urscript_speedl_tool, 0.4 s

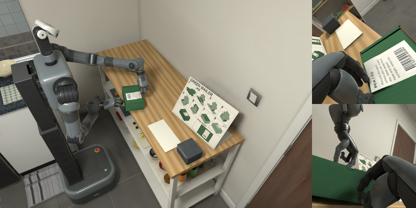R -255 1212 1212, 79 53 30, 59 -78 -20, 0, tips 17 39 121, 24 51 122, 6 44 70, -13 40 62. L -112 1163 1293, -7 99 13, -41 -15 90, 22, tips 17 -27 123, 25 -64 124, 6 -67 125, -13 -40 67. Base. Camera 2113, 0 71 70, 100 0 0

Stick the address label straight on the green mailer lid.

speedl(in_tool([-0.003, -0.008, -0.013, 0.00, 0.00, 0.00]), a=5) # right
rq_move(251) # right
set_thumb([-0.001, -0.018, 0.008]) # right
set_index([0.002, 0.025, 0.009]) # right
set_middle([0.000, 0.000, 0.014]) # right
set_ring([0.000, 0.000, 0.014]) # right
speedl(in_tool([0.019, 0.005, -0.022, -0.01, -0.01, 0.00]), a=5) # left
rq_move(181) # left
set_thumb([0.000, 0.000, 0.000]) # left
set_index([0.000, -0.004, 0.000]) # left
set_middle([0.000, 0.000, 0.000]) # left
set_ring([0.000, 0.000, 0.000]) # left
set_base([0.000, 0.000, 0.000])
